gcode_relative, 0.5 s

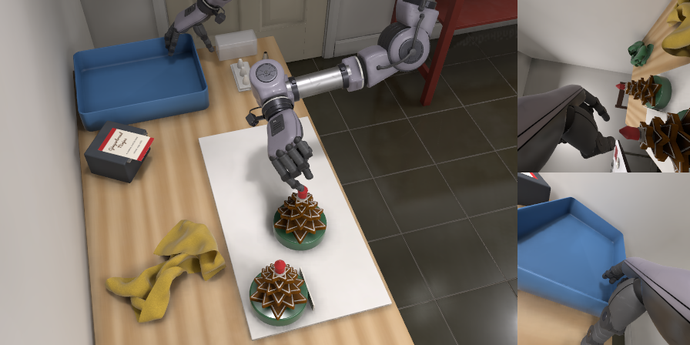R 621 41 52, 0 0 -100, 100 0 0, 96, tips 15 -12 123, 26 105 124, 5 106 125, -16 106 122, -40 102 103. L 364 645 195, -57 53 -63, -36 -85 -38, 15, tips 14 -25 125, 22 -67 125, 5 -43 74, -11 -40 66, -27 -38 59. Base. Camera 486 1317 1062, -3 -62 -78, -100 5 -1

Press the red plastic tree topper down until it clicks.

T2 G91 G1 X-2.5 Y3.4 Z1.5 A-4.6 B-17.4 C9.8 S15.0
